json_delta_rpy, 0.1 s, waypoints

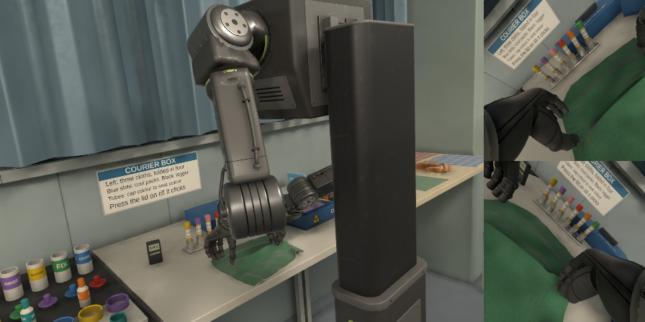R 275 -90 12, 3 1 -100, 100 0 3, 0, tips 15 37 101, 17 50 105, 3 49 104, -11 46 102, -23 47 92. L 291 97 33, 1 0 -100, -100 3 -1, 38, tips 13 -14 105, 18 -65 105, 3 -65 105, -11 -65 102, -23 -66 91. Base. Camera -464 632 473, 76 -63 -19, -65 -75 -10

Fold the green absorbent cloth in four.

{"right": {"position": {"x": -0.1, "y": -0.1, "z": -0.6}, "rotation": {"roll": -0.2, "pitch": 0.3, "yaw": 0.0}, "thumb": {"thumb_x": 0.3, "thumb_y": 10.9, "thumb_z": -4.9}, "index": {"index_x": -0.2, "index_y": -11.1, "index_z": -4.0}, "middle": {"middle_x": 0.2, "middle_y": -4.0, "middle_z": -1.8}, "ring": {"ring_x": 0.1, "ring_y": 1.2, "ring_z": 0.1}, "little": {"little_x": -0.1, "little_y": -0.1, "little_z": 0.0}}, "left": {"position": {"x": -5.4, "y": -3.4, "z": -0.4}, "rotation": {"roll": 0.0, "pitch": -0.1, "yaw": 0.0}, "grip": 0.54, "thumb": {"thumb_x": 0.0, "thumb_y": 3.7, "thumb_z": 0.0}, "index": {"index_x": 0.0, "index_y": -2.0, "index_z": 0.0}, "middle": {"middle_x": 0.0, "middle_y": -2.0, "middle_z": 0.0}, "ring": {"ring_x": 0.0, "ring_y": -2.0, "ring_z": 0.0}, "little": {"little_x": 0.0, "little_y": -2.5, "little_z": 0.0}}, "base": {"forward": 0.3, "left": -0.2, "turn_left": 0.0}}
